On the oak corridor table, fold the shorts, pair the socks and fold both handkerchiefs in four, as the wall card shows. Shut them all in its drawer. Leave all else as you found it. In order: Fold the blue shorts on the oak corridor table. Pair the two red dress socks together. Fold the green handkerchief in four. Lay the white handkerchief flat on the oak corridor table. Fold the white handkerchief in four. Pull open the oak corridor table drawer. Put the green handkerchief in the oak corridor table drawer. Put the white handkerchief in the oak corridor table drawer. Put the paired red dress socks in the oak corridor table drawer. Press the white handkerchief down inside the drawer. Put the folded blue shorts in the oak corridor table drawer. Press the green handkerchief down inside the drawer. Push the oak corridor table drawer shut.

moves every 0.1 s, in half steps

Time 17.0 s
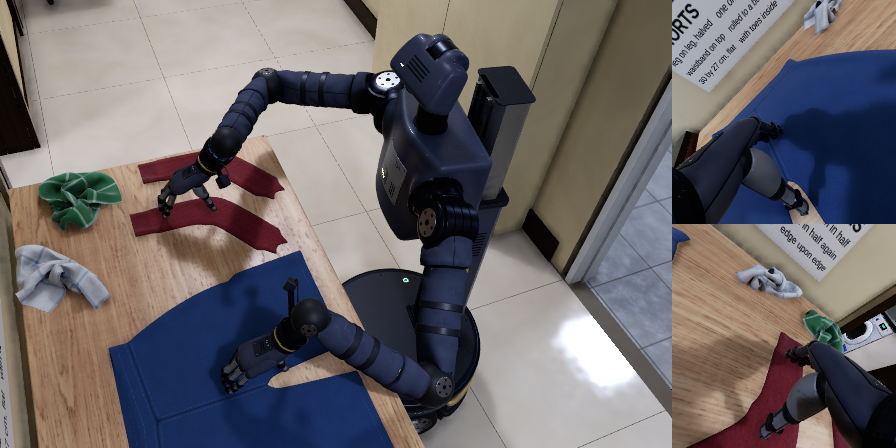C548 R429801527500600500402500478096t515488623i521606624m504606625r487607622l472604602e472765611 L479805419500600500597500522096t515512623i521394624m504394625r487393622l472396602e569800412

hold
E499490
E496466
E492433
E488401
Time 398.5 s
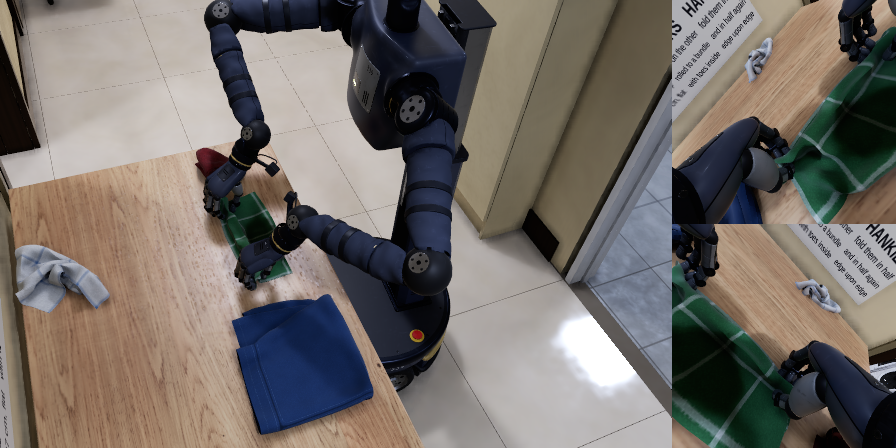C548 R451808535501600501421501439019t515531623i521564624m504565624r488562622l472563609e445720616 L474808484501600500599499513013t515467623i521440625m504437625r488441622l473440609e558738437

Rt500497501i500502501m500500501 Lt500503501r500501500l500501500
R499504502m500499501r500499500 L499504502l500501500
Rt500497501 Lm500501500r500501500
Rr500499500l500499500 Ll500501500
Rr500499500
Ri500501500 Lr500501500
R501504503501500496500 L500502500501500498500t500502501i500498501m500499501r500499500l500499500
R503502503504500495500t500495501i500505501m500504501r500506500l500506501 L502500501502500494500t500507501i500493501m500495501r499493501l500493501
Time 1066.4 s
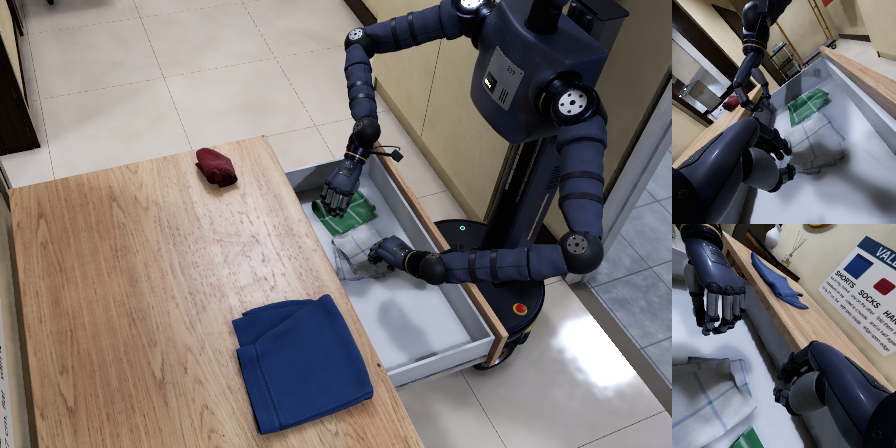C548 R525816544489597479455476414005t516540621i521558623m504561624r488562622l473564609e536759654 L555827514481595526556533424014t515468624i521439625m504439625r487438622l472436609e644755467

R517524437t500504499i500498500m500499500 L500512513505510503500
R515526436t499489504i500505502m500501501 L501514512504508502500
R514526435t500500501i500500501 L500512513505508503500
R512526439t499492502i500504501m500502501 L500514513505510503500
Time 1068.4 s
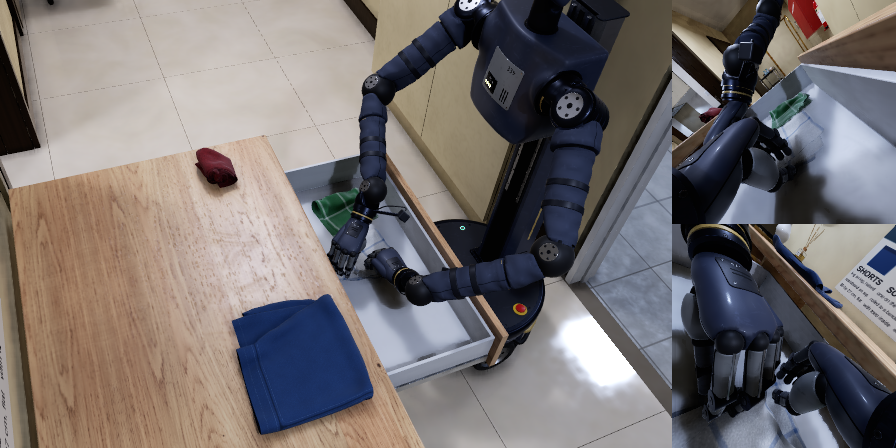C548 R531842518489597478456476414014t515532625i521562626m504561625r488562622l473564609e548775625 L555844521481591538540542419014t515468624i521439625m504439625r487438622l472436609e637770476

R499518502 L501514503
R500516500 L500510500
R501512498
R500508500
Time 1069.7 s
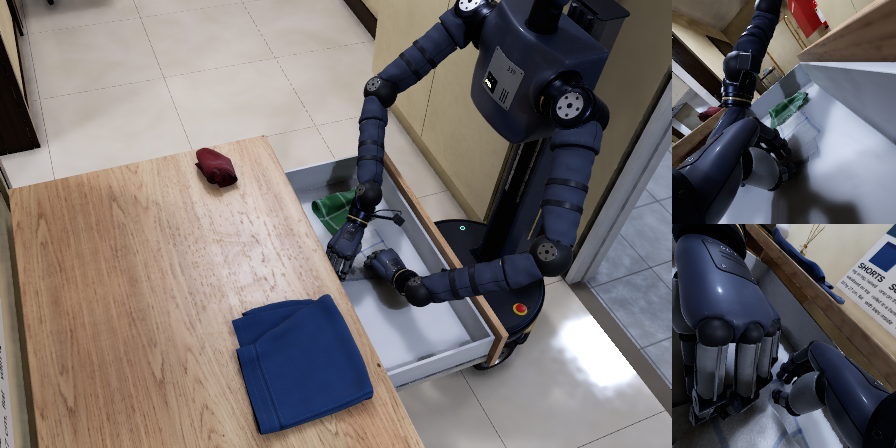C548 R528846517489597478455476414014t516533624i521562626m504561625r488562622l473564609e550775623 L554845521481591538541542419012t515466624i521439625m504439625r487438622l472436609e636771477

Lt500505501
Rt498499501
hold
hold
R496504500 Lt500505501
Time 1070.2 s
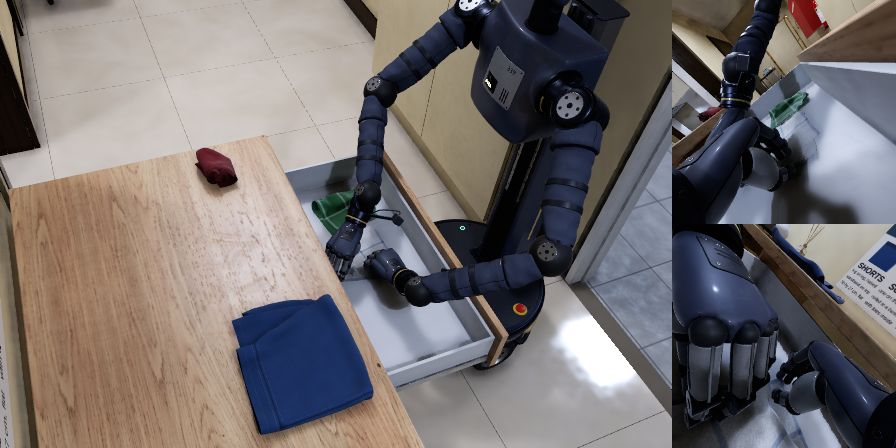C548 R527845517489597478455476414014t516533625i521562626m504561625r488562622l473564609e549775623 L554845521481591538540542419013t515467624i521439625m504439625r487438622l472436609e636771477

R492504498t498498500
R487504498
R487504498t497498500 Lt501505501
R487504500
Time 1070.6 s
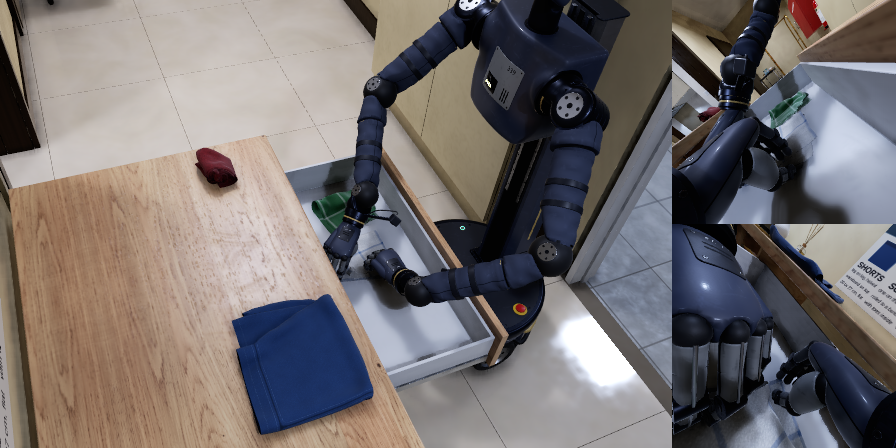C548 R525845517489597478455475414015t515532625i521561626m504561625r488562622l473564609e549774622 L554845521481591538540542419013t515467624i521439625m504439625r487438622l472436609e636771477

R487504500 Lt501506501
R487504498t498499500
R492504498
R494504499
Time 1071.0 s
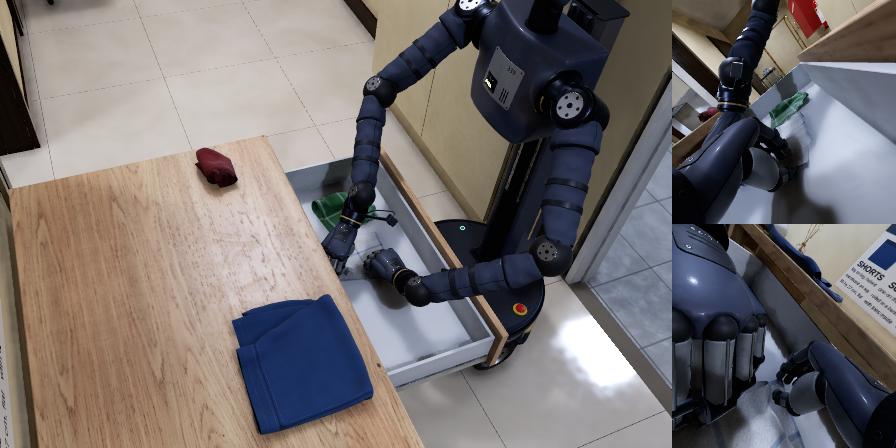C548 R524845516489597478455476414015t515532624i521561626m504561625r488562622l473564609e549773621 L554845521481591538540542419014t515468624i521439625m504439625r487438622l472436609e636771477

L503506499500500500500
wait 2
Rt499500500
L501500498
L502490496e503488490
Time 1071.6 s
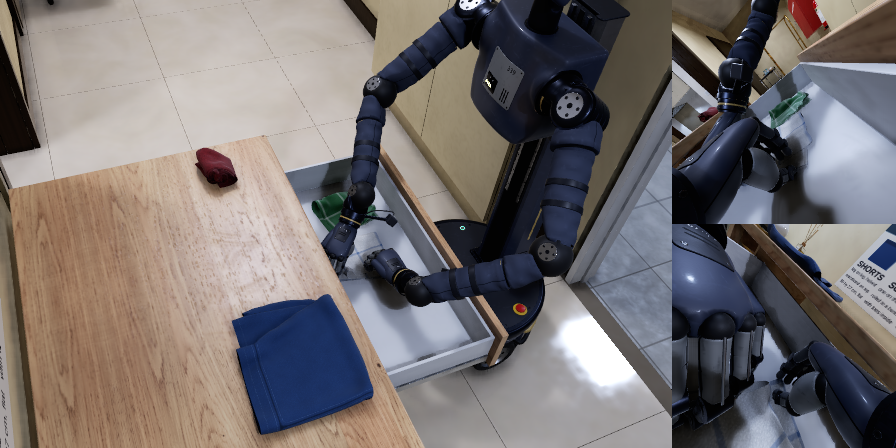C548 R523845516489597478455476414014t514532624i521561626m504561625r488562622l473564609e549773621 L555845521481591538540542419015t515469625i521439625m504439625r487438622l472436609e636771477

L504480493e504482487
L504472487t499500500
L502472479t499496499
L500476473
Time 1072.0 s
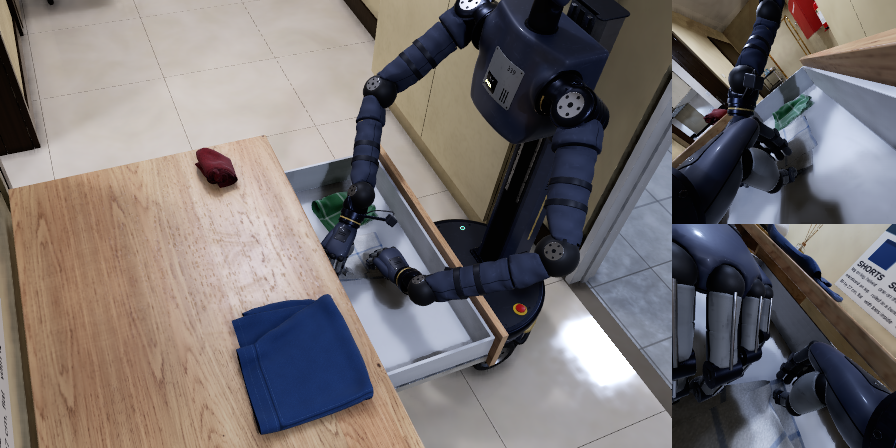C548 R523846516489597478455476414014t514533624i521561626m504561625r488562622l473564609e549773621 L555839517481591538540542419016t515470625i521439625m504439625r487438622l472436609e638767474

R500502500 L497480470
Rt500498501 L497484465
L497490470t500499500
L498494477
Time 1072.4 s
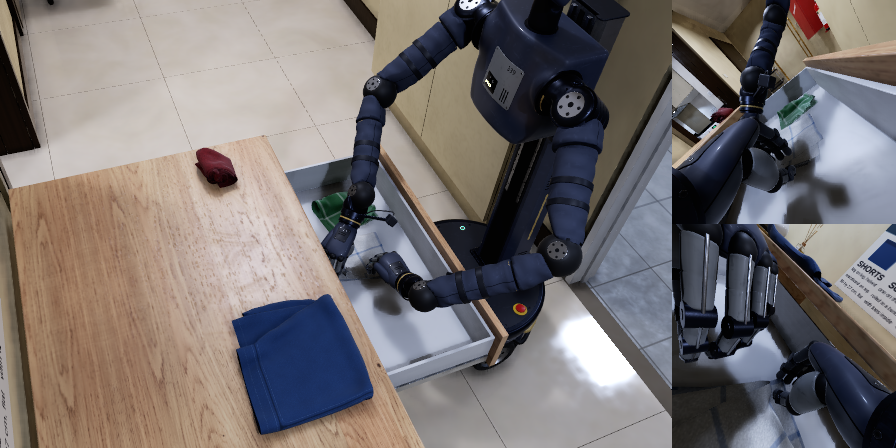C548 R523845516489597478455476414014t514533625i521561626m504561625r488562622l473564609e549773621 L555837511481591538540542419014t515468624i521439625m504439625r487438622l472436609e639765473

Rt501498500 L496498485
hold
hold
hold
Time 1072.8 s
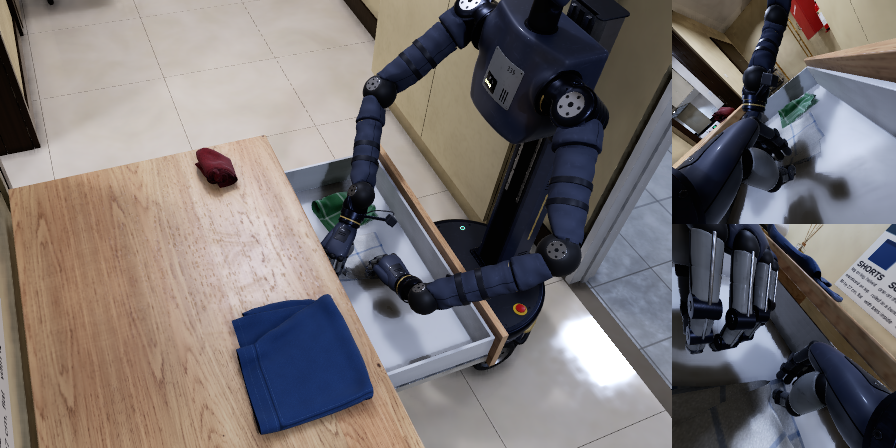C548 R523846516489597478455476414014t515533624i521561626m504561625r488562622l473564609e549773621 L554836509481591538540542419014t515468624i521439625m504439625r487438622l472436609e638765473

R502500501 L504500511500502500500
R502498501t500497501 L505502522500504500500
R502494501 L508504533500506500500
R502492501 L508504537500508500500
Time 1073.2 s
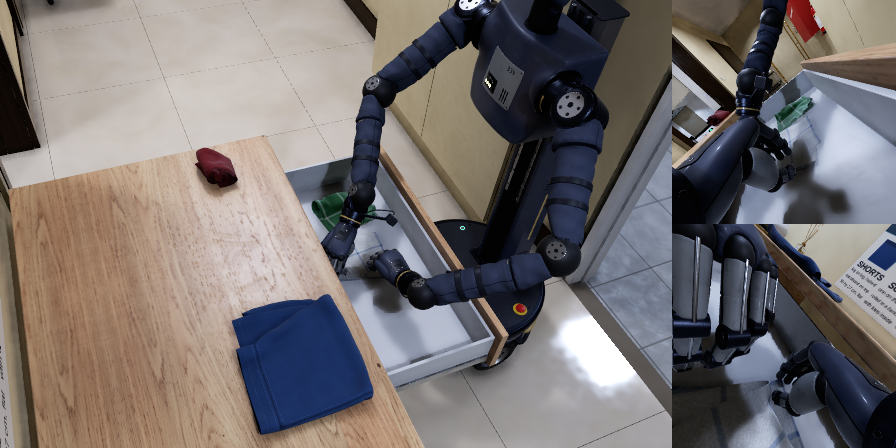C548 R524845517489597478455476414016t515530625i521561626m504561625r488562622l473564609e549773622 L556837514482591538538542418014t515468624i521439625m504439625r487438622l472436609e638765473

R503490499t501500500 L508506533500508500500e493500501
R504490500t500502500 L507508530500508500500
R506492501e492492503 L506510525500508500500
R508492502e494494504 L506512523500508500500
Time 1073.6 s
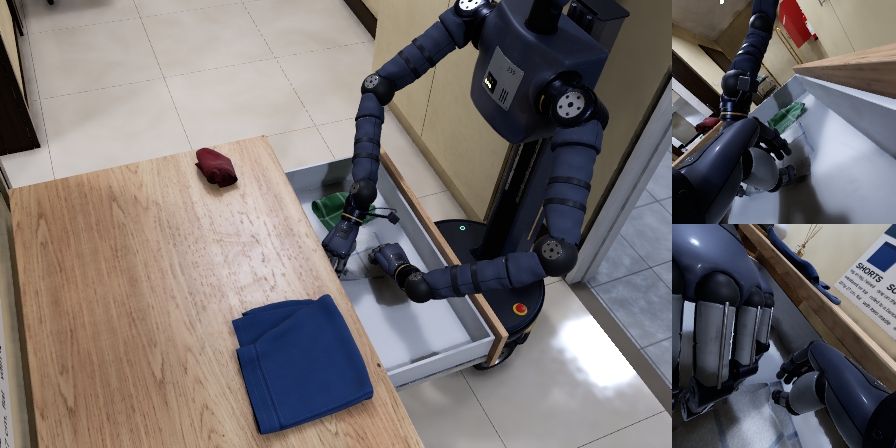C548 R524843517489597478456475414015t515532625i521561626m504561625r488562622l473564609e548772622 L557839521485591539533542415014t515468624i521439625m504439625r487438622l472436609e637766474

R518492504 L506512519
R532492507 L506512516
R539494506 L505514513
R539494506 L502516510
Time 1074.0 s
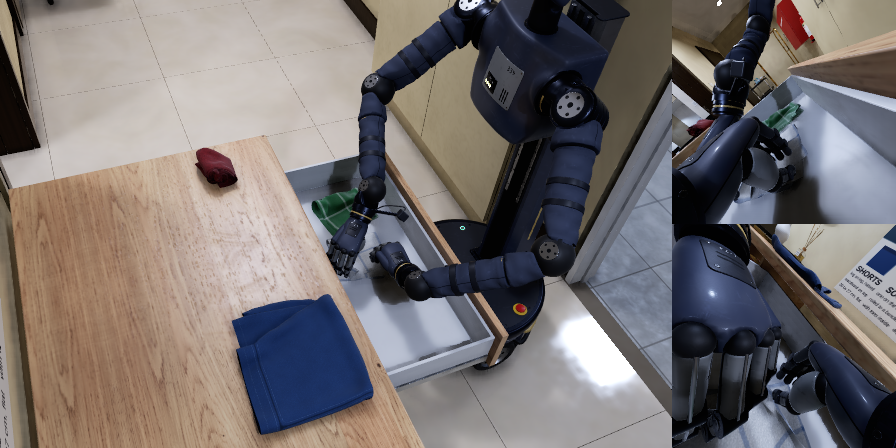C548 R531841518489597478456475414014t515532625i521561626m504561625r488562622l473564609e548774625 L558842524485591540532542415014t515468624i521439625m504439625r487438622l472436609e636768475

R527502504 L502518505
R511508501 L501516503
R503512499 L500512500
R500514500 L498508499
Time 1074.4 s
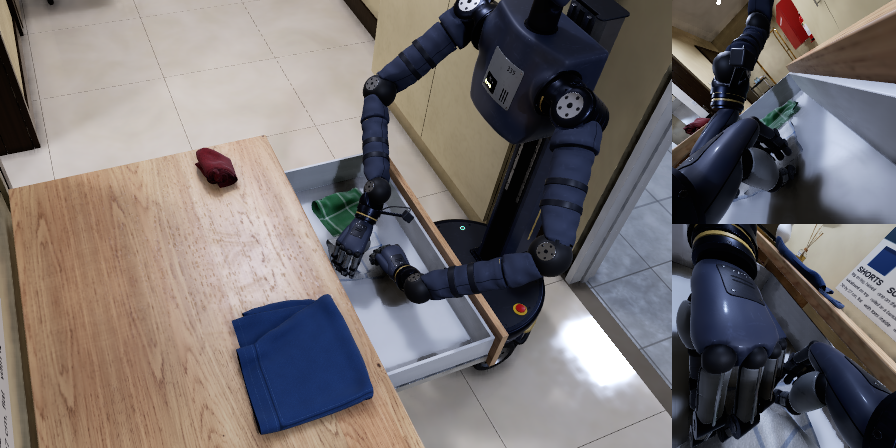C548 R534843518489597478455476414014t515532625i521561626m504561625r488562622l473564609e549776626 L558845524485591540532542415014t515468624i521439625m504439625r487438622l472436609e636770477

R499514502 L500506500
R500512500
R500508500
R500504500 L500502500
R497504501 L500502500
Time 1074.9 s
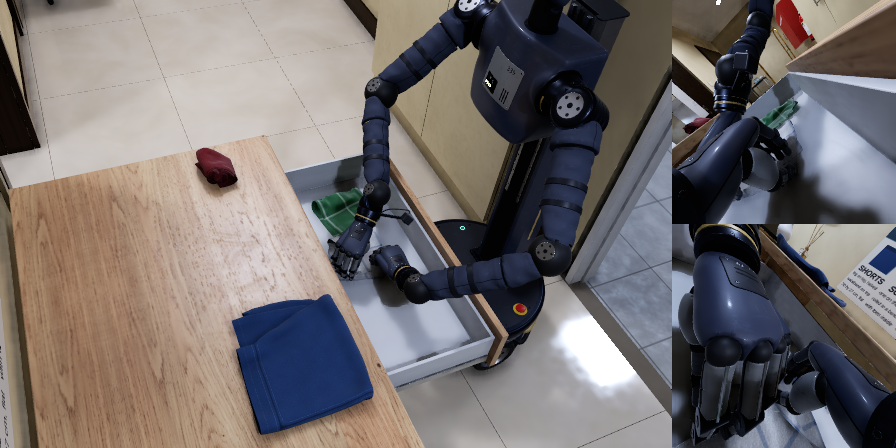C548 R534845518489597478456475414014t515533625i521561626m504561625r488562622l473564609e550777625 L558845524485591540532542415013t515467624i521439625m504439625r487438622l472436609e635770477

R496504500t501500500
R491502500t501499499
R489502499
R487502498
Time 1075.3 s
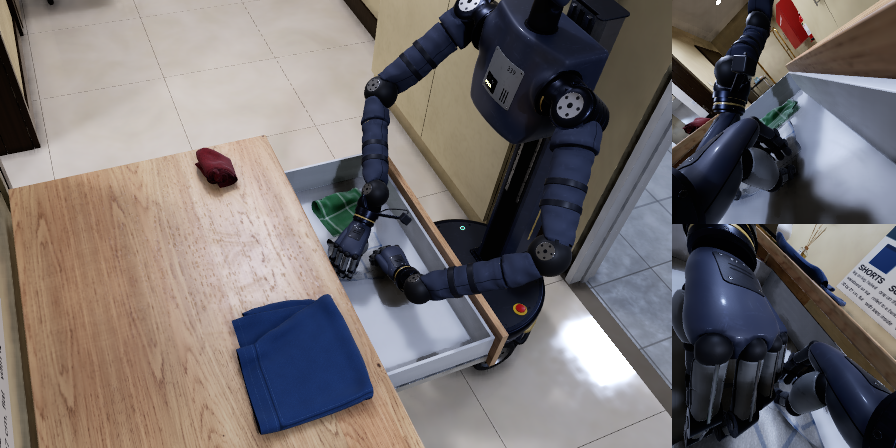C548 R532845518489597478455476414014t516533624i521561626m504561625r488562622l473564609e550777625 L558845524485591539532542415013t515467624i521439625m504439625r487438622l472436609e636770477

R487502498t499499500 Lt500502501
R488502501
R491502500
R494502499t498499501
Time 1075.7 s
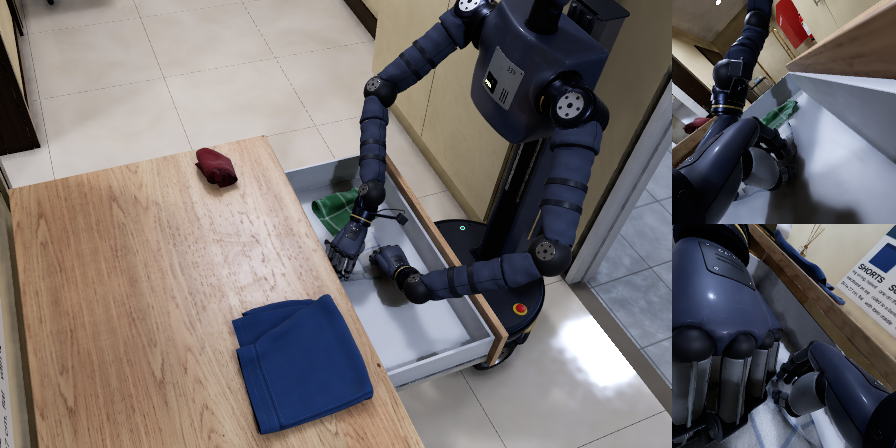C548 R530845518489597478455476414014t516532624i521561626m504561625r488562622l473564609e550776624 L558845524485591539532542415013t515467625i521439625m504439625r487438622l472436609e636770477

Lt501502500
hold
hold
R492494498 Lt501503501
R488486497t498500500 L500500500
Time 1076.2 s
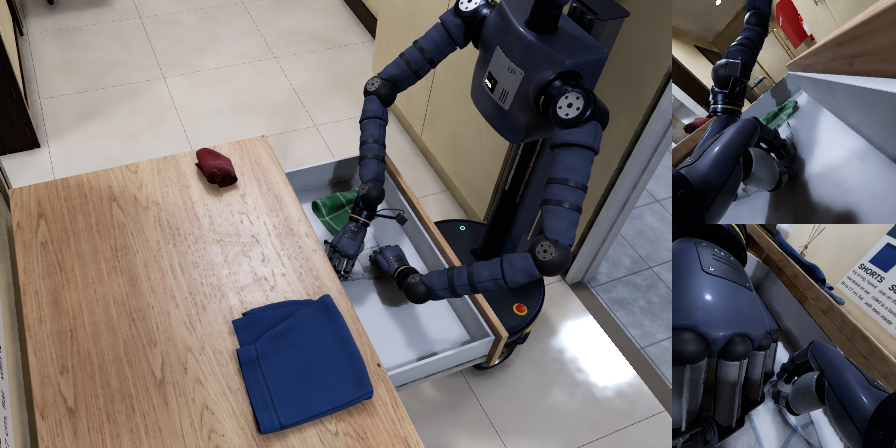C548 R529845518489597478455476414015t515532625i521561626m504561625r488562622l473564609e549775624 L558845524485591539532542415013t515467624i521439625m504439625r487438622l472436609e635770477

R492476498e484480501 L501494498
R499468502t500501500 L502486496
R501464507 L504478493t500501500
R502466510t501500500 L503474490t499499499
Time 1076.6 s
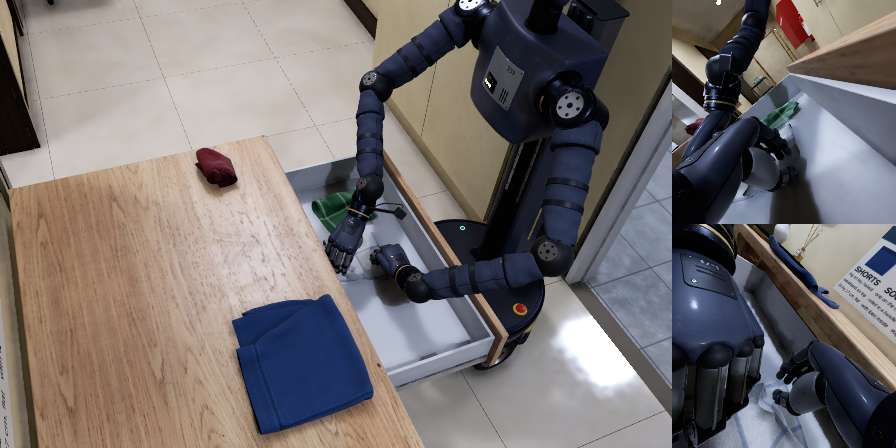C548 R528839518489597478455475414014t514532625i521561626m504561625r488562622l473564609e546772626 L559843523485591539532542415016t516470625i521439625m504439625r487438622l472436609e637769476

R504470515 L501476485
R504474520 L499480479
R503476526 L497482474t500499500
R504478529 L497484470
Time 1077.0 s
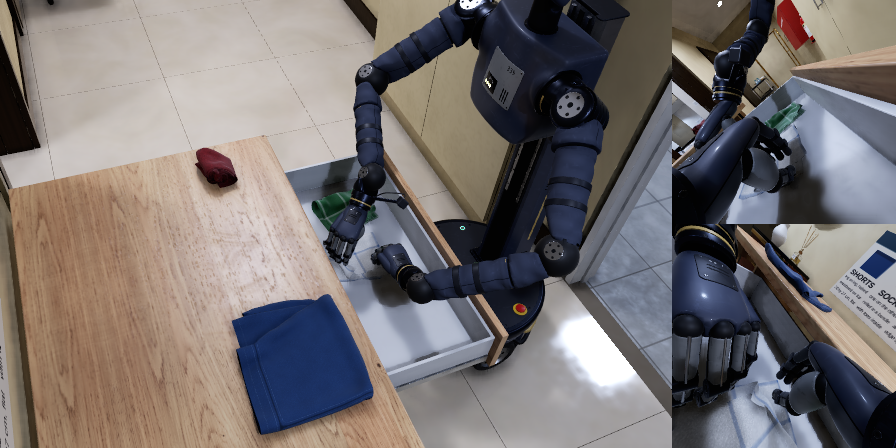C548 R529833522489597478455475414014t515532625i521561626m504561625r488562622l473564609e543770631 L559838519485591539532542415014t515468624i521439625m504439625r487438622l472436609e638766474

R506482529 L495486469e493486492
R507486528 L494488471
R505490522 L496492476
R503494517 L497496483
